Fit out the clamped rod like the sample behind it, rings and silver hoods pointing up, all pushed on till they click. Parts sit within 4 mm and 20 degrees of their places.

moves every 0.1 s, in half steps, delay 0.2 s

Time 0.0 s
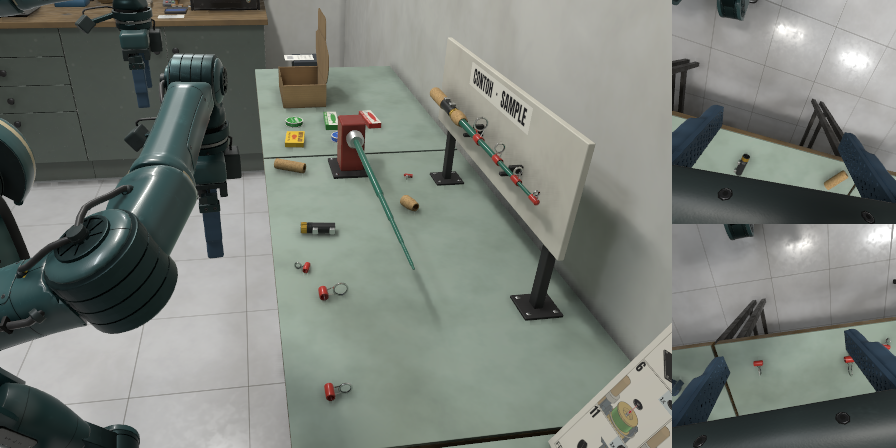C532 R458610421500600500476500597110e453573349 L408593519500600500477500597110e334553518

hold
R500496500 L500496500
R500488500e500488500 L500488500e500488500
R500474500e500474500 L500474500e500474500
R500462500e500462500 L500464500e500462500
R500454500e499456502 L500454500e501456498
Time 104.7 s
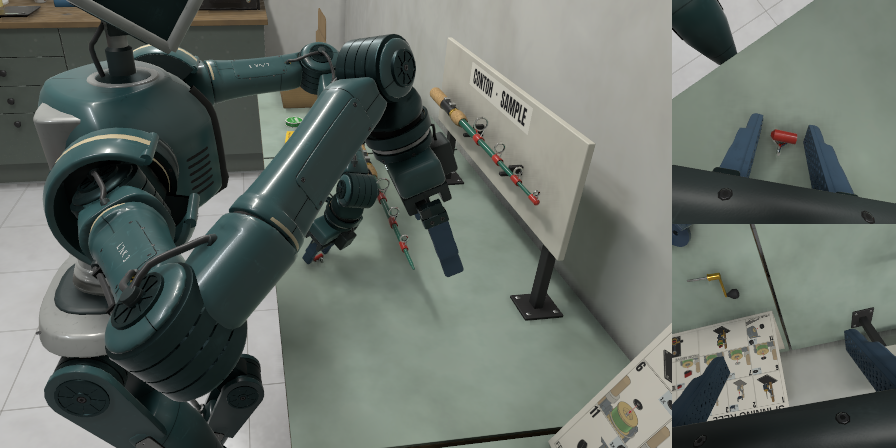C532 R531591389538592505485501599110e470576333 L491669496463587532566501575040e492584541

L505490504474542503500e488488528
L503496505474544503500
L501498504477546502500
L501498504477546500500
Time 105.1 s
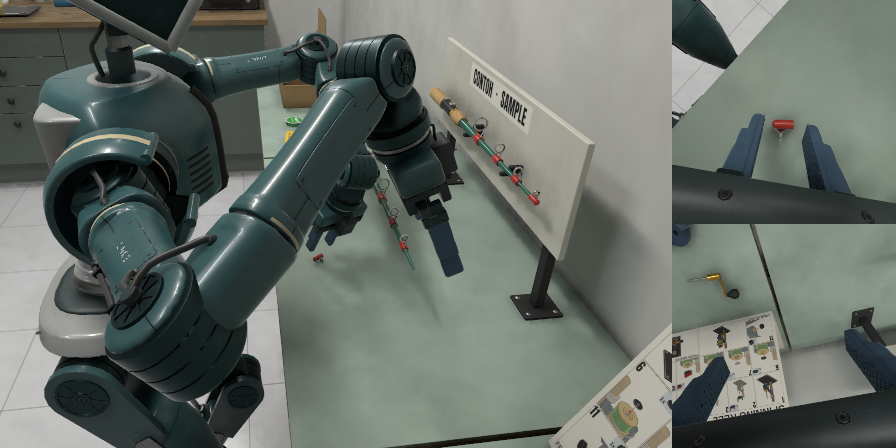C532 R531591389538592505485501599110e470576333 L493662495469591527581511558037e490580545

L503498503478546498500
L503498503478546498500
L501498504480548498500
L501498504480548496497
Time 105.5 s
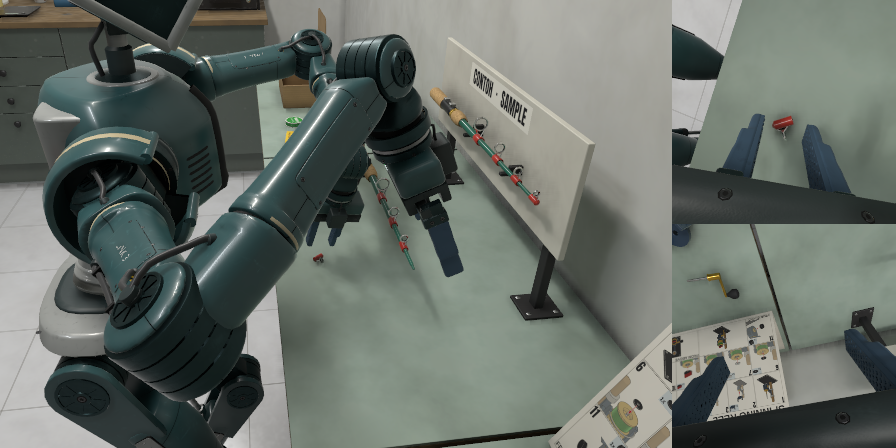C532 R531591389538592505485501599110e470576333 L494662496477595520595518524037e487580552

L503498505481548494500e483494524
L503498505483548493500
L503498503486548492500
L501498502486548492500
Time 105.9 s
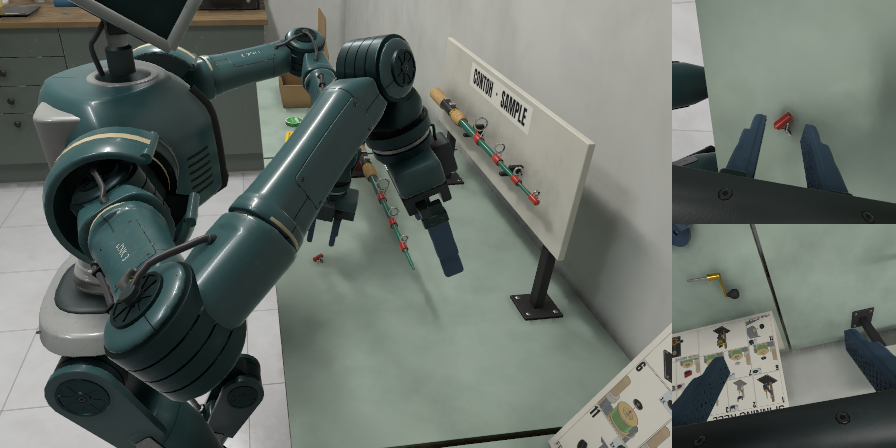C532 R531591389538592505485501599110e470576333 L494662497486598511598516486034e483580558

L501498504486548492500
L501498504488546492500
L501498502492536493500
L501498502495524494500
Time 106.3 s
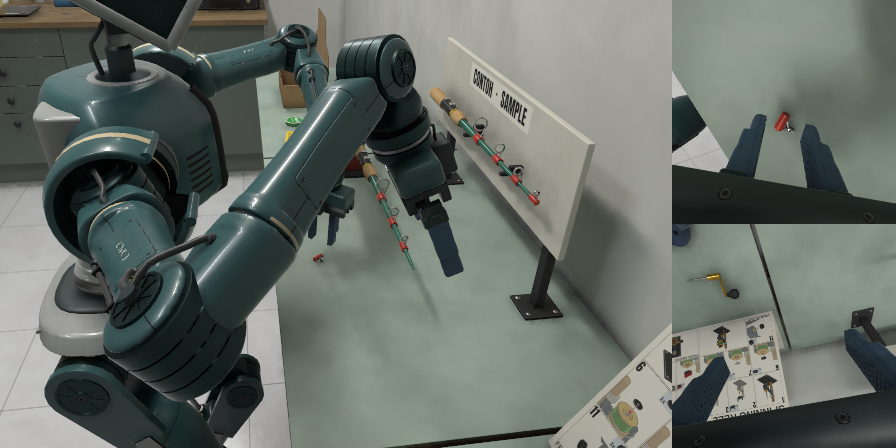C532 R531591389538592505485501599110e470576333 L495661498495600504587506450034e479580564

L501498502497512497500
hold
L500500500500500500500
hold
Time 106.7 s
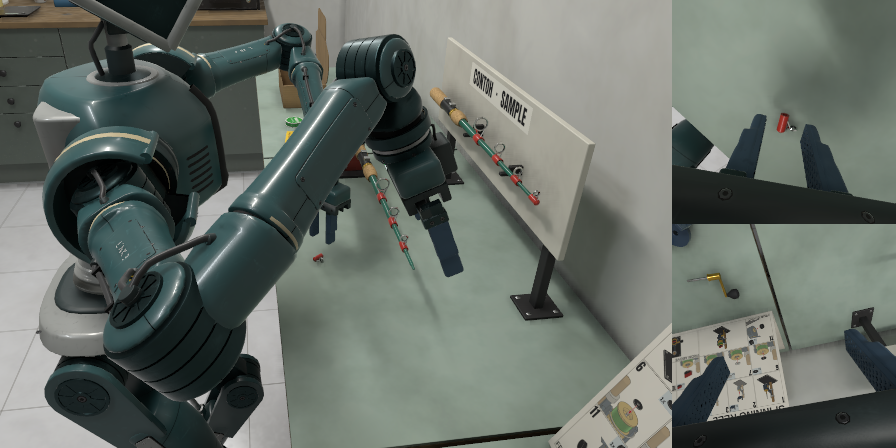C532 R531591389538592505485501599110e470576333 L495661499500600499575500434034e476580567

L501504498500500500496
L501518498
L502534501500500500496
L504544501
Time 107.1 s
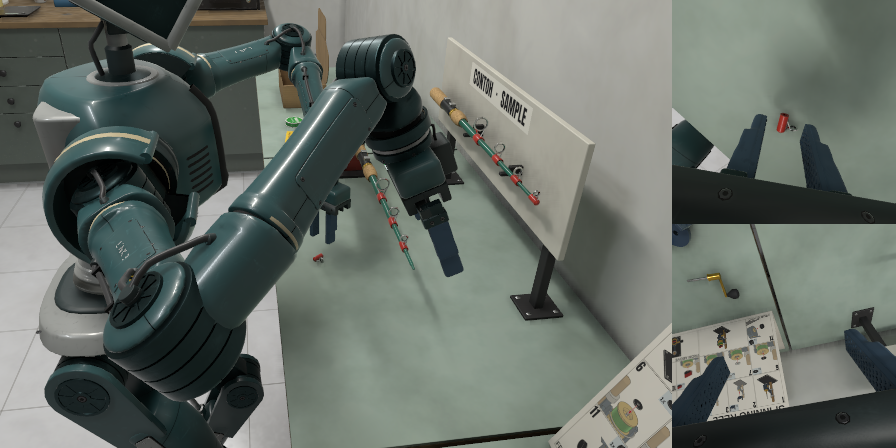C532 R531591389538592505485501599110e470576333 L495661499500600499575500434030e476581567

L502544501502502501496e512516489
L501534498
L501524498
L500512500
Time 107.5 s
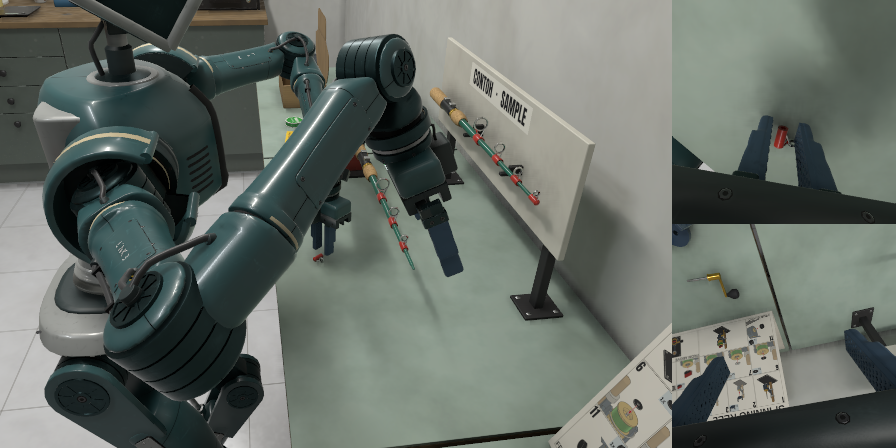C532 R531591389538592505485501599110e470576333 L495669499499600500575500433022e478585565

hold
hold
L501502502500500500497
L501500502
L501500502500498500497
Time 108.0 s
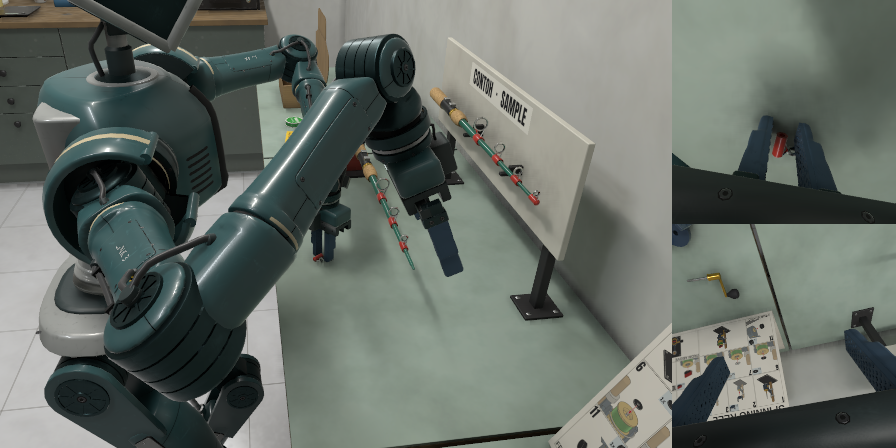C532 R531591389538592505485501599110e470576333 L495672498500600500574500433022e479586565

hold
L500500500500500500497
hold
L500500500500500500497
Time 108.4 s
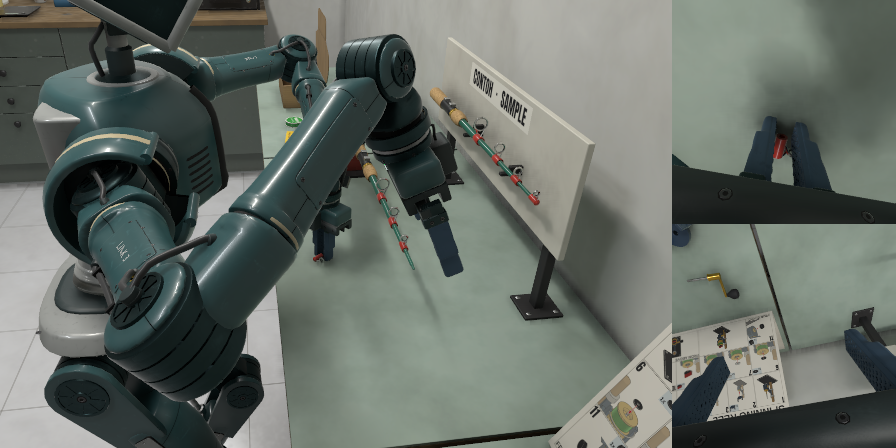C532 R531591389538592505485501599110e470576333 L496672499500600500575500434016e479586565

hold
L500500500500500500497
hold
hold
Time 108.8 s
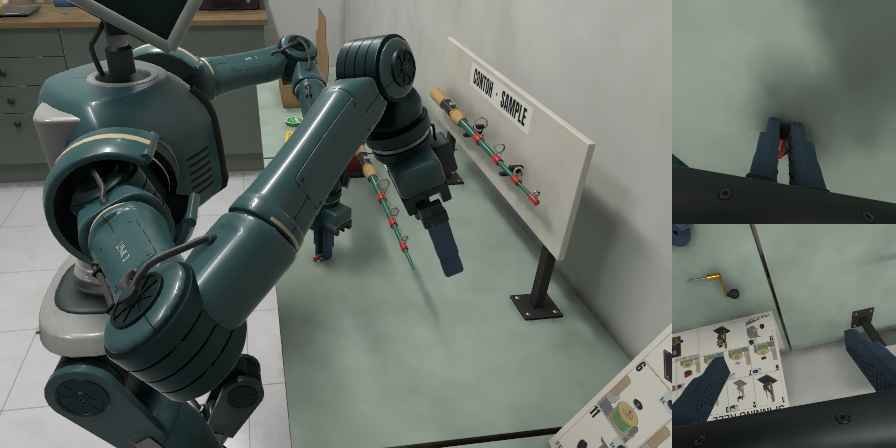C532 R531591389538592505485501599110e470576333 L496672499500600500575500434010e479586565

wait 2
R502510507512504503494 L498476491502496494495
R504522516523510507484 L496456478504490487495
R506534523534514512500 L494462457506480473500
R508542529541516516487 L492480441506470464500
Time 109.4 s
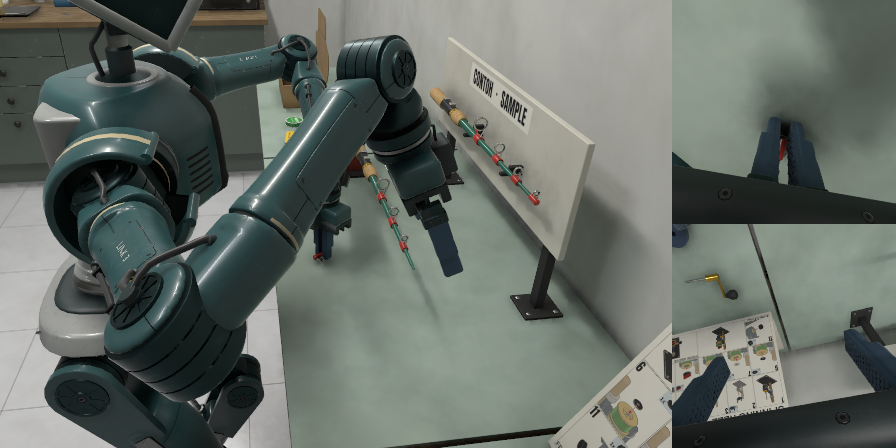C532 R531592390538592508486497599105e470577333 L495670498501600500575499434009e479585565

R509544532544518519500 L494486434503466459500
R507544533544518521487 L501488432502464457500
R507542533543518523500 L515492436500462458500
R508542531543518523487 L530496440495462459500
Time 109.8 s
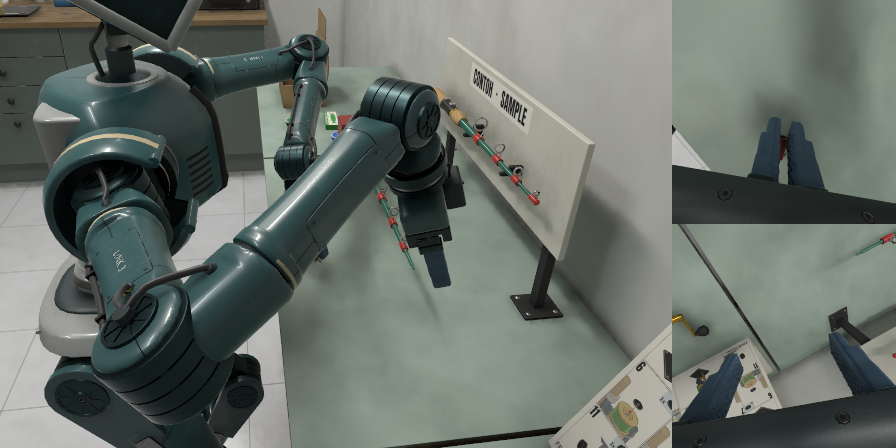C532 R533600396529591530500468595083e467581331 L494664487525597507585482450009e487584552

R509542532543516525500 L542496441491464458500e527522406
R508540531542516527487 L551492440487466459500
R508540531542516529500 L555480439481474459500
R508540531542514529488e499508502 L555464439475482457500
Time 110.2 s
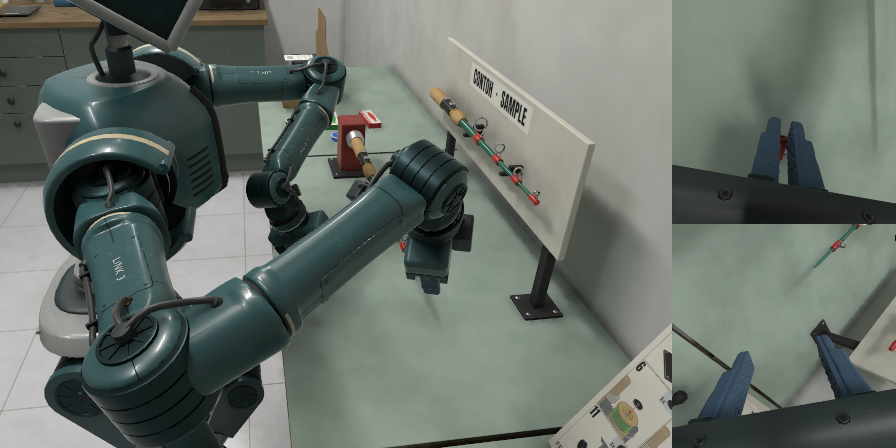C532 R534610403519581555521442579061e465585330 L500663473551585516585454475009e495589530

R508540531541512531500 L554446437470492454500
R508538529541510533487 L553434438470498454500
R508538529538508534500 L557440446479498452500
R508538529538508534487 L563454454490492449500
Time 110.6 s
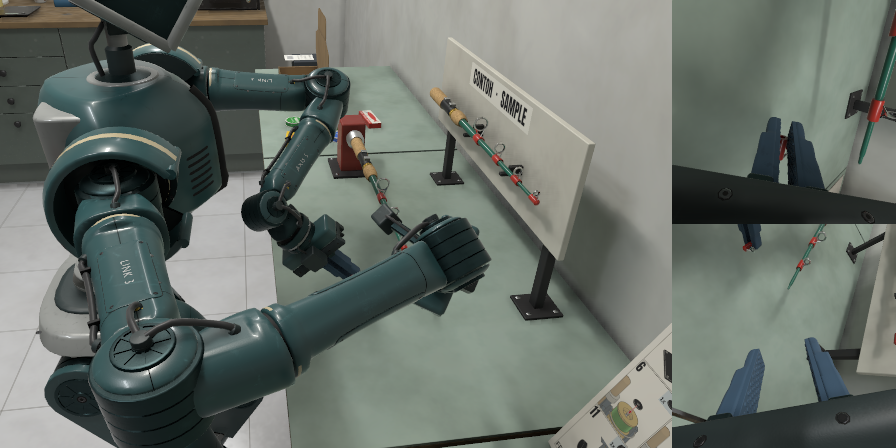C532 R536618410509563577544428554040e466588330 L512655460574567512567426498009e497591518

R508538529538506534500 L562474466502486449500
R509538528537504536489 L559490476510482451500
R510538530537502538500 L557498481512480451500e484546427
R506542535537502538491 L551500488513480454500e482558447
